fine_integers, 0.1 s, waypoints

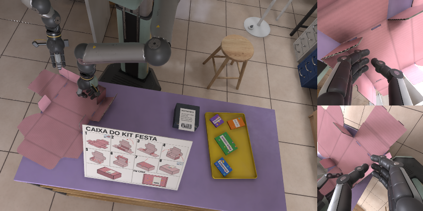R 451 -137 934, 38 13 -92, -64 -68 -36, 5, tips 0 -12 145, 23 10 147, 0 10 147, -23 10 147. L 510 53 887, 14 -9 -99, 84 -51 17, 3, tips 0 11 145, 23 -10 147, 0 -10 147, -23 -10 147. Base. Camera 907 504 1899, -44 -10 -89, -41 91 10
45064,-13707,93434,-26178,10937,-4439,470,0,-1222,14483,2303,1031,14657,0,1018,14660,-2303,1005,14665,51001,5255,88687,26054,14714,1194,345,0,1123,14462,2303,-993,14675,0,-992,14659,-2303,-986,14653,0,0,0

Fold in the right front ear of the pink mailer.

39600,-16431,91565,-26449,5956,-5921,491,0,-1272,14545,2303,1097,14725,0,1033,14643,-2303,974,14654,50510,4741,85367,23424,20529,449,380,0,1213,14499,2303,-1051,14678,0,-987,14694,-2303,-967,14689,-48,32,1
